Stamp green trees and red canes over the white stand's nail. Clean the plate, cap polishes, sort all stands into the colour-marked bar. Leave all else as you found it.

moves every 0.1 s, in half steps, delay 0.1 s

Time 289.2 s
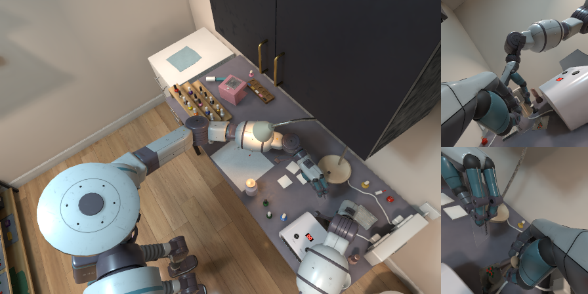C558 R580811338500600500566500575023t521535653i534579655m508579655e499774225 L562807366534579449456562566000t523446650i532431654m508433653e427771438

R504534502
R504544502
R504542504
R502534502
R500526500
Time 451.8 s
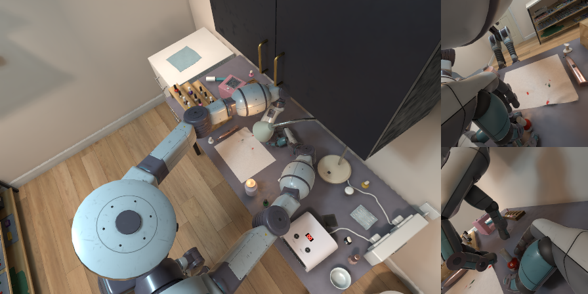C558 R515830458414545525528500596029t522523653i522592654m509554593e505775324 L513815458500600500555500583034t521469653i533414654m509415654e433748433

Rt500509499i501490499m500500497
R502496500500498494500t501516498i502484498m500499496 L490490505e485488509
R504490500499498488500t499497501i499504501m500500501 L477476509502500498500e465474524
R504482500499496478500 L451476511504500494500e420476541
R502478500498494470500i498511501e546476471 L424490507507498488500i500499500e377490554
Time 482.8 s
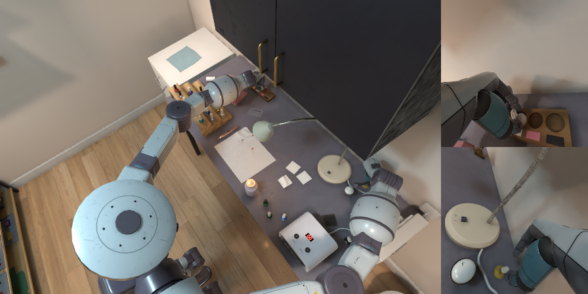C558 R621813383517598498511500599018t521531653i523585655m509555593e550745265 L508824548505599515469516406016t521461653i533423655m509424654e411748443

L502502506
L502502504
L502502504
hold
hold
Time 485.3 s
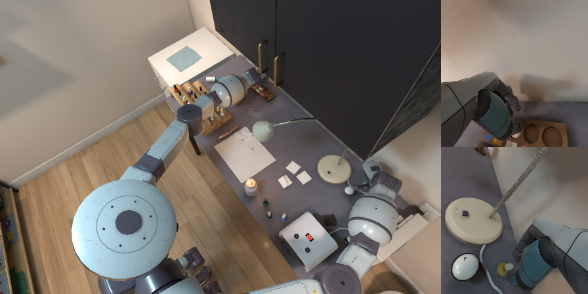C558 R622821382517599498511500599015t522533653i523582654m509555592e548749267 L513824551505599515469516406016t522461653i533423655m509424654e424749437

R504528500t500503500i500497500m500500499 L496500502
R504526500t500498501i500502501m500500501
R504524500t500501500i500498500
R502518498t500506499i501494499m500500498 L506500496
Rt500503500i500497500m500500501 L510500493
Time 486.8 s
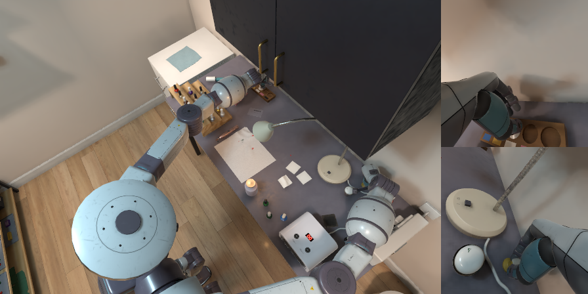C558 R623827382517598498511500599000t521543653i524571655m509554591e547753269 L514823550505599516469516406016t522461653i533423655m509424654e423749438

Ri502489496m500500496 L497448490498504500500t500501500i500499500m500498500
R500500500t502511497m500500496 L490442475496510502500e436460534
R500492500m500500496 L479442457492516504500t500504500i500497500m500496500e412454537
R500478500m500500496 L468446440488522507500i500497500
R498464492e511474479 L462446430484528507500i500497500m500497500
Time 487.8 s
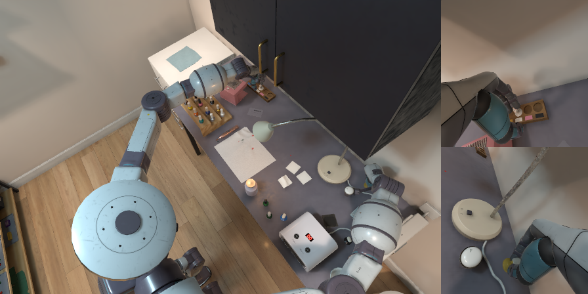C558 R621812375518598498511500599000t521544653i525570655m509554580e551744256 L503798526500600502441501419033t521468653i533416655m509415654e387734449

R497474484m500501498
R498490494
hold
hold
hold
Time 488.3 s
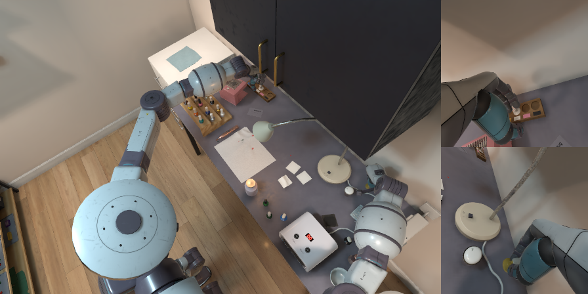C558 R620809373517598498511500599000t521544653i525570655m509555578e552743253 L503798526500600500440500420034t521469653i533415655m509415654e387734450

Lt500502501i500497501m500501500
Lt500511502i499487503m499509495
Lt500526502i496471502m498526473
Lt500537499i492466499m498528454
Li494472496m498518450
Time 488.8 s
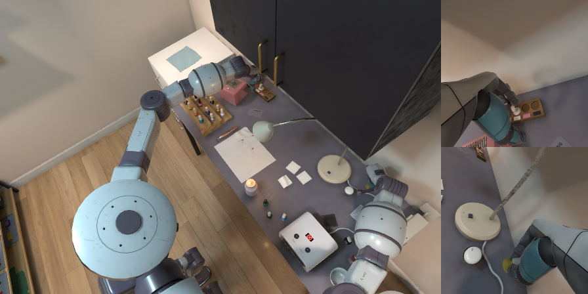C558 R620808373517598498511500599000t521544653i525570655m509555578e552743253 L503798526500600500440500420052t521487656i531393658m509435636e387734450

Lt500520496i495483496m501505469
Li494493497m502501490
Lm501500495
hold
hold
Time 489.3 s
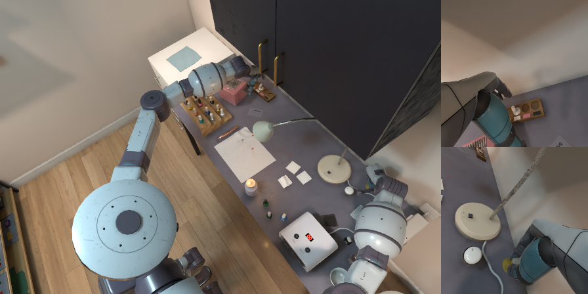C558 R620809373517598498511500599000t521544653i525570655m509555578e552743253 L503798526500600500440500420084t521514652i521372653m509445594e387734450

hold
hold
hold
hold
hold
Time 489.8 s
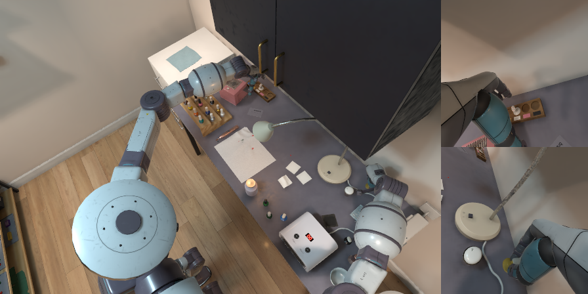C558 R620809373517598498511500599000t521544653i525570655m509555578e552743253 L503798526500600500440500420085t521514652i521372653m509445593e387734450

R489496483500506500500e504484472 L503502478498502498500t500497501i500501500
R478492461500512500500 L507504451496504494500t500494502i500502501
R464484440500516500500 L511506421493508490500
R453482425500520500500 L514506403491510491500t500491502i500503501m500500498e456502501
R449480417500522500500 L516508395489512491500t500499500i500502500m500501500e460502500
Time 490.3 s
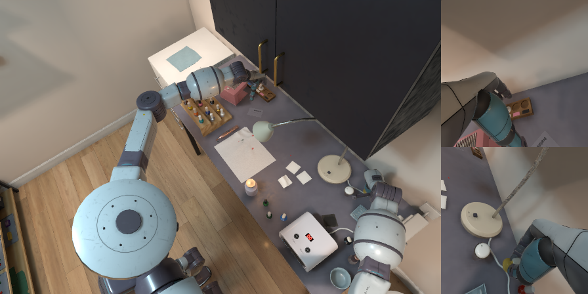C558 R613806362517598496523500597000t521544653i525570655m509555578e553738236 L505800511505600496436500423076t521507654i521375654m509445593e379734450

R449480417500524502500 L516508395491512489500t500498499i500505500e462502500
R447484417500524502500 L514510407493510488500t500499499i500503500m500500501
R447482417500524502500t503511497 L513510421493508490500t500497500i500499499
R447482415498524502500e483480413 L514508429494508492500t500495500i500496498
R449482415498524502500 L512508431496506494500t500495500i500497498
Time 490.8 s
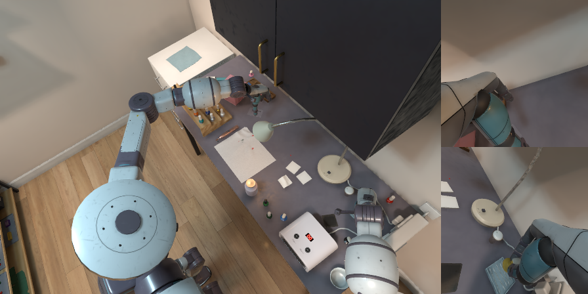C558 R600802342516598494541499591000t522544653i525570655m509555578e550733215 L509801490513599491430502428067t521504653i522386657m509446593e372735450

R449482415498524502500 L513508419498508492500i500496498e484502499
R449480415498524502500 L516510403497510490500t500495500i500490498e484502499
R449480415498524500500 L515510393499512490500
R449482415498524500500 L515512391500512492500t500495500
R449482415498524502500 L517510391500512492500t500493500
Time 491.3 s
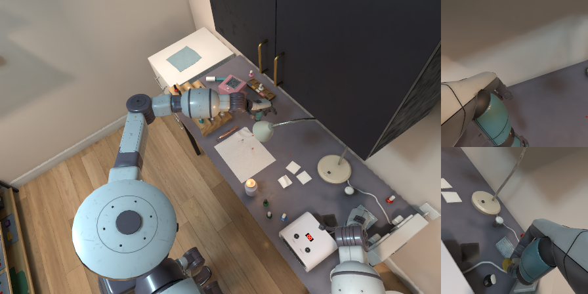C558 R584797317514598490562499579000t522544653i525570655m509555578e541730189 L513804462520597489424508435063t521495653i522379655m509446593e368738449

R449482415496524502500e464488432 L517514391500510494500t500495500e504510500
R451484417496524502500e464486436 L515514391500510494500t500493500
R453484423498522502500e462488440 L515512393502512494500t500496500
R462488436498518502500 L513512391502512496500t500493500
R473490454498514500500 L515510391500512498500t500492500
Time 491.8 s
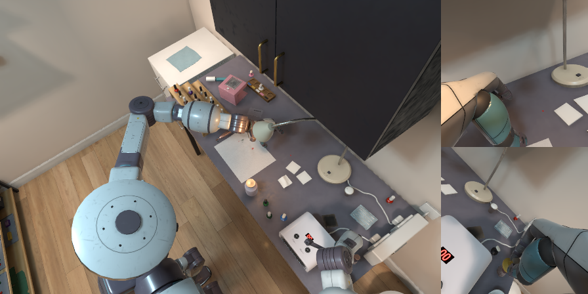C558 R571792297511599488576499565000t522544653i525570655m509555578e530728172 L517806434524596488419513443054t522487653i522378655m509446593e370741449

R486496475 L513516391500512500500t500491500
L513514391500512500500t500502500i500501500
L511514391500510500500t500499500i500506501m500500497e540522498
R502502502498500502500 L509512391500510500500t500502500i500500499m499500500e546518497
R500500500 L509512389500512502500t500496500i500499498m500500501e552518495
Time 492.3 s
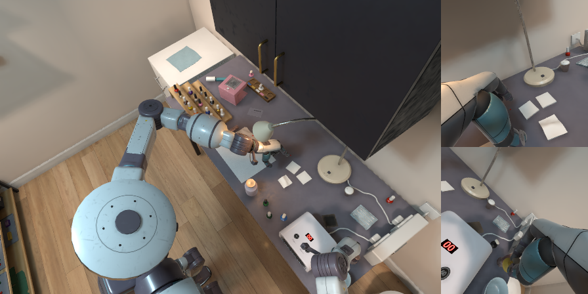C558 R569792294511599487578500562000t522544653i525570655m509555578e529728169 L520810405523596486414514451045t522482653i522387657m508446591e380748448

L509512389500512504500t499493500i499499498e558520492
L507512391500512506500t500492500i500504498e562520490
L505514391498512508500t500492500i500507499e565520488
L505512391496512508500t500493500i500509500e569518486
L503514392497512510500t500499500i500510500e573518483
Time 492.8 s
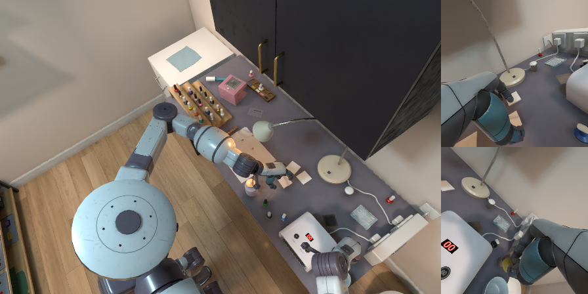C558 R569792294510599486578500562000t522544653i525570655m509555578e529728170 L521813378517597484409510460034t521473654i522390655m509446593e393752446

L504512394497510510500t500499500i500510500e577518479
L504510398497510510500t500498500i500510500e577516475
L503510416498508508500t500498500i500510500e563514478
L502508438498506506500i500511500
L500504466498504504500t500500499i500503500
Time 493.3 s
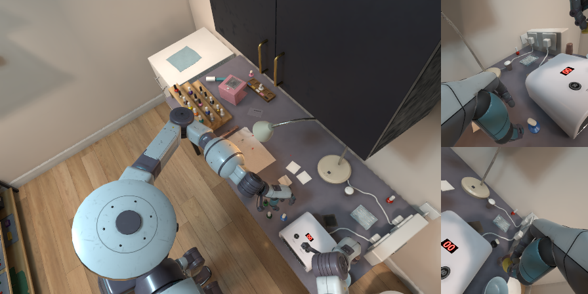C558 R570792294510599486578500562000t522544653i525570655m509555578e529728170 L521816351507598481405501468022t521470654i522408655m509446593e414757439

Lt500495499i500504499m500500499
Lt500500499i500502500m500500499
R500500500 Lt500502500i500502500m499500500
Lt500499500i500504500m500500499
Lt501493499i501509498m500500496
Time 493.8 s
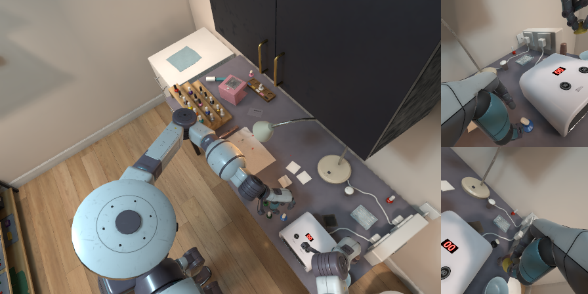C558 R569792294510599486578500562000t522544653i525570655m509555578e529728170 L521816350506598480405500469020t521469653i522412655m508446592e415757439

Lt501489498i502511498
R500500498 Lt500503501i500498501m500500502
Li499496501m500500503
hold
Lm500500501
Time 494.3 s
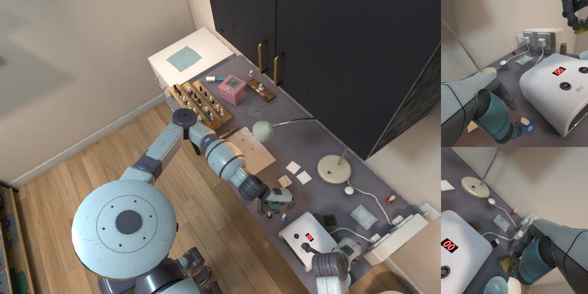C558 R569792294510599487578500562000t522544653i525570655m509555578e529728169 L521816350506598480405500469017t522468653i523415655m509446592e415757439

Lm500500501
L500510498t500499500
L502526494t500499500
L503536490i500501501
L504534492t500496499i500502500
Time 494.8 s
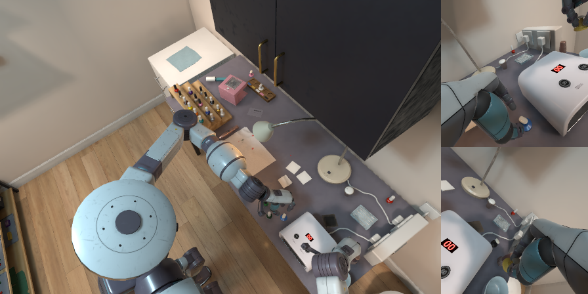C558 R569792294510599486578500562000t522544653i525570655m509555578e529728169 L521821349506598480405500469018t522468653i523415655m509446593e415760438

L502532494t500499500i500500501e504514494
R500500500 L502530494t500499500i500502500
L502526494t500497499i501505499m500500499
L502526494t500499500i500502500m500500501
L500522496
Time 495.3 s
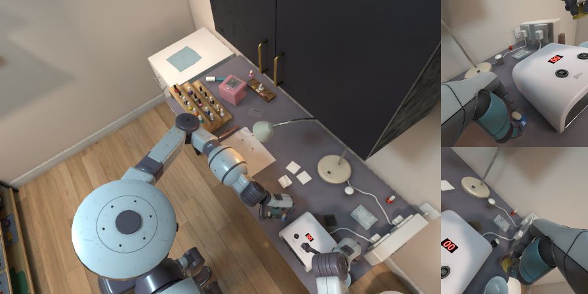C558 R569792294510599486578500562000t522544653i525570655m509555578e529728169 L522828347506598480405500469012t522465653i523419655m509446592e416764436

L500512498m500500501
hold
hold
Lt500497500i501506500
Lt500495500i501507500
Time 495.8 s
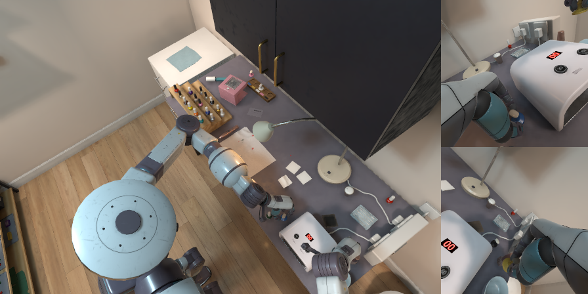C558 R569792294510599487578500562000t522544653i525570655m509555578e529728169 L522830347506598480405500469013t522466653i523418655m509446593e416766436

Lt500495500i501507500
Lt500496500i501507500
Lt500496500i501507500
Lt500496500i501507500
Lt500496500i501507500
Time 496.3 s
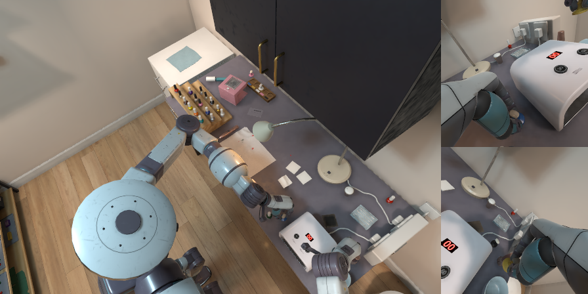C558 R569792294510599487578500562000t522544653i525570655m509555578e529728169 L522830347506598480405500469002t522459653i524429656m509446593e416766436

Lt500498499i501504498
Lt500493498i501508497m500500497
Lt501488496i502511495m500501496
Lt501487496i501511496m500501496
Li501512496m500500496
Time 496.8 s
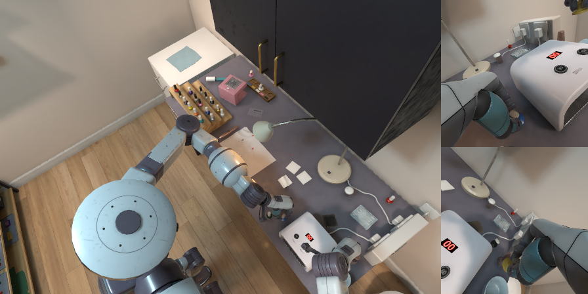C558 R570792294510599486578500562000t522544653i525570655m509555578e529728169 L522830347506598480405500469000t521458653i525431655m509447589e416766436

Li502512496m500500496
Lm500500496
Lm500500496
R492500495 L500492500
R477500485 L500476500m500500496
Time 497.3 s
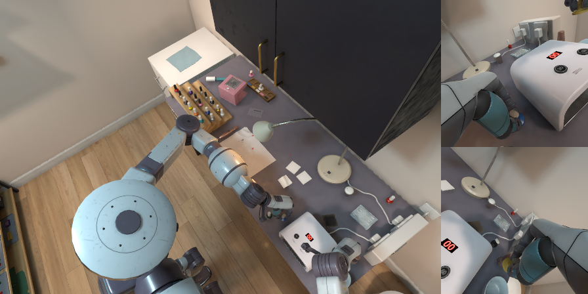C558 R569792293510599486578500562000t522544653i525570655m509555578e529728169 L522829347506598480405500469000t521458653i525431655m509446583e416765436

R466500476 L500456498e506474508
R460500472 L498440498e509464509
R458500473 L496428498t502489497m500499498e507460512
R460500474 L496418498e511456509
R473500482 L498414496e511454509
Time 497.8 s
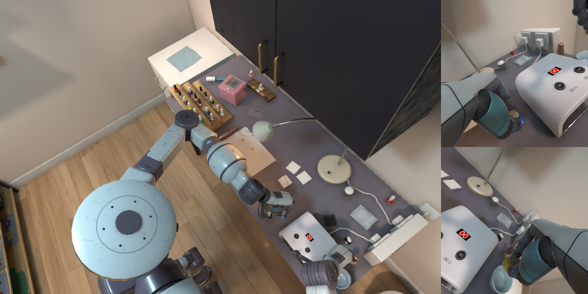C558 R559792287511599487578500562000t522544653i525570655m509555578e523728162 L521813347507598480405500468000t521458653i525431655m509446579e417757438

R487500491 L498416498m500499499e512452507
L498426498e510456507
L498442498
L498460500
hold
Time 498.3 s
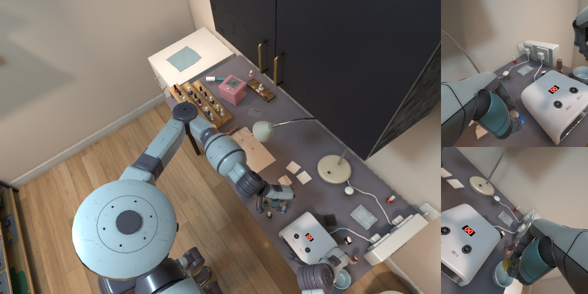C558 R557792286510599487578500562000t522544653i525570655m509555578e522728161 L521796346507598480405500469000t521458653i525431655m509445579e419747440

L500496500
hold
hold
hold
hold
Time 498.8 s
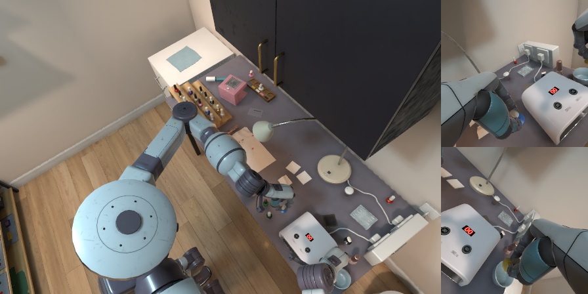C558 R557792286510599487578500562000t522544653i525570655m509555578e522728161 L521795346506598480405500469000t521458653i525431655m509445579e420747440

Lt503488497 B500501500
B500504501
B501507501
B501510502
B501512502
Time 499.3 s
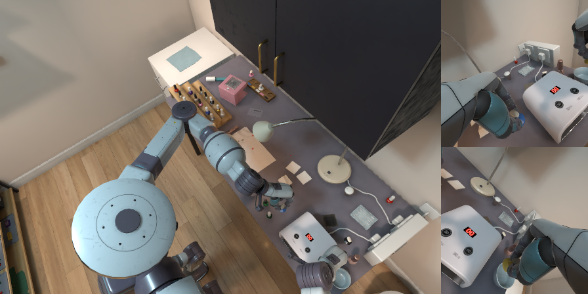C558 R556792288510599487578500562000t522544653i525570655m509555578e521728163 L519795349506598480405500468000t522458653i525431655m509445579e418747442

B501515502
B502518502
B502521503
B502523504
B502525504
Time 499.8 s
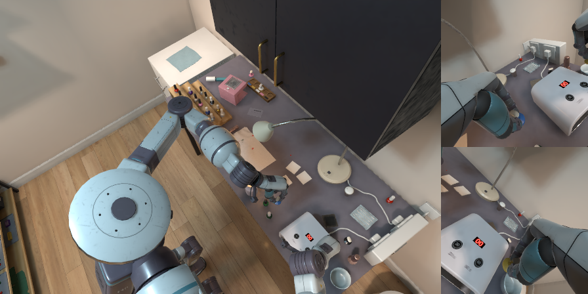C558 R551792299510599487577500563000t522544653i525570655m509555578e517728173 L514795359507598480406500467000t522458653i525431655m509445579e412747451

B502527504
B502529504
B503531505
B503533505
B503535505
